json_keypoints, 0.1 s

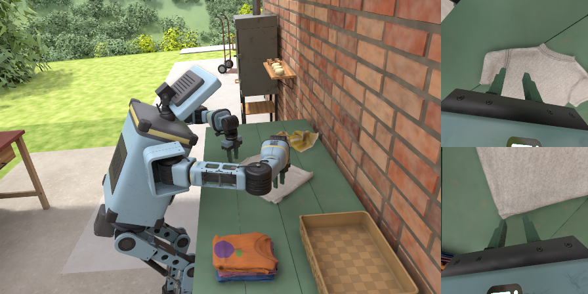R 549 -228 869, 0 -1 -100, 95 32 0, 34. L 452 89 875, 1 1 -100, 92 38 2, 36. Base. Camera -84 -1344 1717, 28 85 -45, 93 -35 -9
{"right": {"points": [548.1, -226.8, 988.7, 522.8, -236.3, 868.6, 574.3, -219.1, 868.7]}, "left": {"points": [450.6, 87.2, 995.1, 477.9, 99.6, 875.6, 426.0, 78.1, 874.7]}, "base": [0.0, 0.0, 0.000]}

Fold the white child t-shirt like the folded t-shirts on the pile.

{"right": {"points": [539.1, -223.1, 961.7, 513.9, -232.6, 841.7, 565.4, -215.4, 841.8]}, "left": {"points": [431.0, 67.9, 966.0, 458.1, 78.3, 846.2, 405.5, 58.5, 845.8]}, "base": [0.1, 0.0, 0.000]}
